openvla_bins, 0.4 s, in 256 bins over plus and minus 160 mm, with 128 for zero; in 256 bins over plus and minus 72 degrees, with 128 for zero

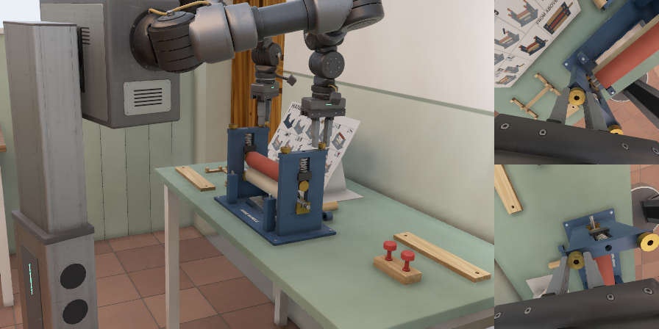R 197 -59 1435, -3 96 28, -91 9 -41, 24. L 54 -141 1708, -3 96 27, -48 22 -85, 24. Base. Camera 582, 3 -96 -27

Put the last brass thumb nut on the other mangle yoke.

129 128 128 125 211 152 29 128 128 128 126 208 150 30 128 128 128
